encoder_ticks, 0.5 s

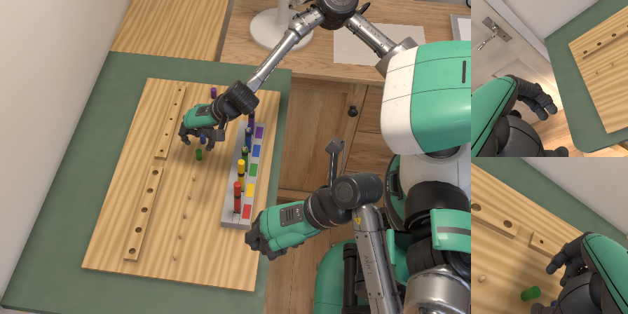R joints 131 35 -117 103 -111 65 -96, 610 -109 72, 3 0 -100, 99 -17 3, 25, tips 15 19 124, 15 75 125, 6 44 74, -10 40 66, -21 39 59. L joints 137 77 -71 132 97 -106 62, 381 248 280, 0 -1 -100, -99 -15 1, 42, tips 15 -18 124, 23 -75 125, 6 -75 125, -10 -40 66, -21 -39 59. Torso joints 150. Base. Camera 387 698 1121, 9 -59 -80, -99 -15 0
3543,2449,712,3219,788,2793,952,25,15,19,124,15,75,125,6,44,74,-10,40,66,-21,39,59,3612,2920,1238,3547,3153,845,2759,42,15,-18,124,23,-75,125,6,-75,125,-10,-40,66,-21,-39,59,150,0,0,2048

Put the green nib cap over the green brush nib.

3531,2447,706,3223,769,2785,968,23,15,22,124,14,73,125,6,44,75,-10,40,67,-21,40,60,3612,2920,1237,3547,3153,845,2759,42,15,-17,124,23,-75,125,6,-75,125,-10,-40,66,-21,-40,59,150,0,0,2048
